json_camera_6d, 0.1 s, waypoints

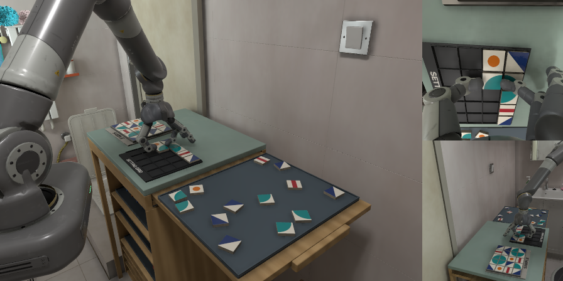R -179 24 1115, 6 90 42, 81 -29 51, 32, tips 0 -30 158, 30 113 166, 0 25 161, -30 113 166. Base. Camera 1341, -3 -91 -41
{"arm": {"position": [-0.179, 0.024, 1.115], "rotation": [-0.581, -0.315, 0.751, 0.812, -0.288, 0.508], "gripper": 0.032, "thumb": [0.000, -0.030, 0.158], "index": [0.030, 0.113, 0.166], "middle": [0.000, 0.025, 0.161], "ring": [-0.030, 0.113, 0.166]}, "base": [0.000, 0.000, 0.000]}

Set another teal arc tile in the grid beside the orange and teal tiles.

{"arm": {"position": [-0.179, 0.024, 1.115], "rotation": [-0.581, -0.314, 0.751, 0.812, -0.288, 0.508], "gripper": 0.034, "thumb": [0.000, -0.032, 0.158], "index": [0.030, 0.114, 0.166], "middle": [0.000, 0.027, 0.161], "ring": [-0.030, 0.113, 0.166]}, "base": [0.000, 0.000, 0.000]}
